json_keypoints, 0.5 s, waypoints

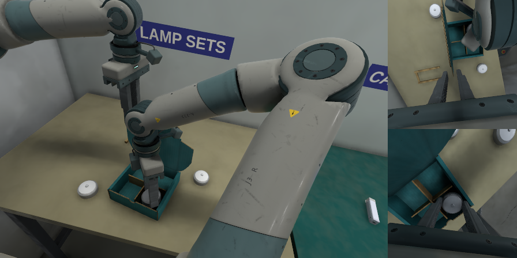R 387 -115 56, -13 -9 -99, -82 -56 16, 56. L 523 -10 235, 0 0 -100, -98 18 0, 24. Camera 85 -230 585, 77 5 -63, 17 -98 13
{"right": {"points": [403.0, -104.1, 174.2, 418.3, -94.2, 49.6, 356.1, -136.6, 61.9]}, "left": {"points": [522.3, -9.9, 355.1, 501.1, -5.6, 235.1, 544.4, -13.7, 235.2]}}

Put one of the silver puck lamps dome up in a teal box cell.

{"right": {"points": [385.7, -116.9, 145.2, 416.4, -95.7, 25.2, 354.8, -137.7, 25.2]}, "left": {"points": [511.1, -69.1, 354.9, 489.9, -65.0, 234.8, 533.3, -73.2, 235.0]}}
